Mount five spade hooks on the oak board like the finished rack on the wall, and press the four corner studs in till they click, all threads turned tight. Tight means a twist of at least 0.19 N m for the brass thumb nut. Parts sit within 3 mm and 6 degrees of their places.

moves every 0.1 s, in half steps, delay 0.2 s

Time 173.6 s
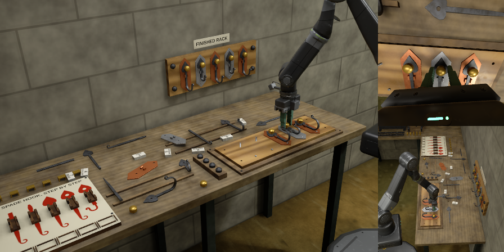C525 R591685624500600500562500578032e621543597

R503498499500496500500
hold
R503498499500500500497
hold
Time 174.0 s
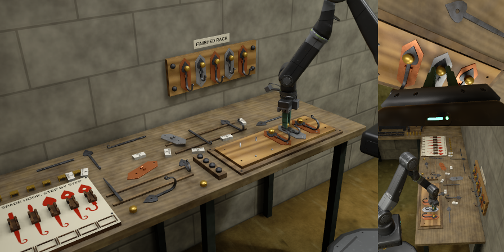C525 R591685624500600500553500585024e621543597

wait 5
R503498499500550500500
R503498499500600500500
R503498499500618500500
R503498499500620500500
R503498499500620500500
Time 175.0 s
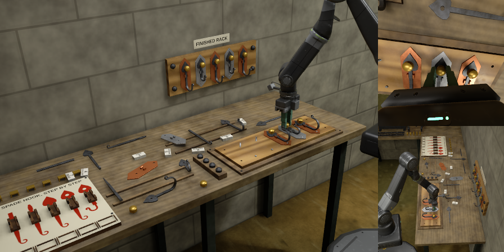C525 R591685624500600500586500552024e621543597

R503498499500620500500
R503498499500620500500
R503498499500620500500
R503498499500620500500
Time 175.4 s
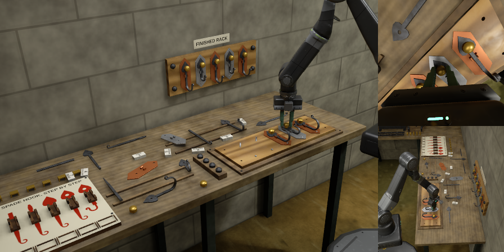C525 R591685624500600500594500465024e621543597

R503498499500620500500
R503498499500620500500
R503498499500620500500
R503498499500620500500
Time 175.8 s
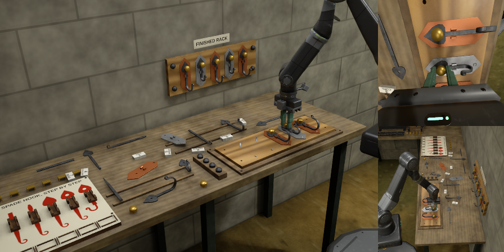C525 R591685624500600500532500405024e621543597

R503498499500620500500
R503498499500622500500
R503498499500622500500
R503498499500620500500
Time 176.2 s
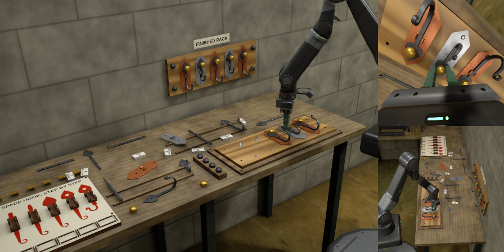C525 R591685624500600500445500416024e621543597

R503498499500620500500
R503498499500620500500
R503498499500620500500
R503498499500620500500
